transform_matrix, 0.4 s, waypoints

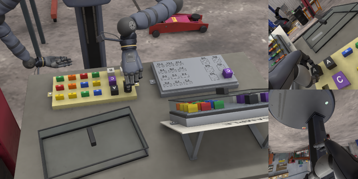R 60 -171 604, 5 98 20, -58 19 -80, 96, tips 15 -12 123, 21 106 124, 4 106 125, -13 107 122, -28 104 102. L 663 100 919, 4 0 -100, -100 3 -4, 13, tips 15 -26 124, 16 -65 126, 6 -43 72, -10 -40 64, -21 -39 58. Base. Camera 1436 -36 1666, -70 15 -70, 20 98 0
right matrix: 0.817 -0.575 0.048 0.060 0.077 0.191 0.978 -0.171 -0.572 -0.795 0.201 0.604; gripper: 0.096; thumb: 0.015 -0.012 0.123; index: 0.021 0.106 0.124; middle: 0.004 0.106 0.125; ring: -0.013 0.107 0.122; little: -0.028 0.104 0.102
left matrix: -0.027 -0.999 0.037 0.663 -1.000 0.027 -0.002 0.100 0.001 -0.037 -0.999 0.919; gripper: 0.013; thumb: 0.015 -0.026 0.124; index: 0.016 -0.065 0.126; middle: 0.006 -0.043 0.072; ring: -0.010 -0.040 0.064; little: -0.021 -0.039 0.058
base: 0.000 0.000 0.000

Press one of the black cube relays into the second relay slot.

right matrix: 0.817 -0.575 0.048 0.060 0.077 0.192 0.978 -0.171 -0.572 -0.795 0.201 0.604
left matrix: -0.026 -0.999 0.038 0.664 -1.000 0.026 -0.002 0.137 0.001 -0.038 -0.999 0.980; gripper: 0.000; thumb: 0.019 -0.060 0.111; index: 0.021 -0.032 0.111; middle: 0.006 -0.043 0.068; ring: -0.010 -0.040 0.059; little: -0.020 -0.039 0.055
